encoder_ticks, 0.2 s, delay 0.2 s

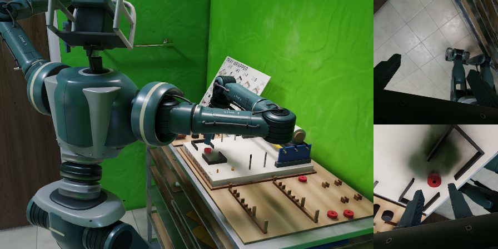R joints 87 72 -81 130 -78 87 139, 334 -234 97, -3 21 -98, -99 -16 0, 40. L joints 2 133 11 94 135 -97 10, 356 412 328, 0 0 -100, 0 -100 0, 110. Torso joints 356. Base. Camera -768 -771 640, 80 46 -37, 51 -86 3
3043,2869,1130,3524,1156,3033,3626,40,2070,3566,2169,3121,3580,949,2167,110,356,0,0,2048

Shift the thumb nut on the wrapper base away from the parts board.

3038,2866,1127,3523,1151,3029,3627,40,2070,3566,2169,3120,3580,949,2167,110,356,0,0,2048
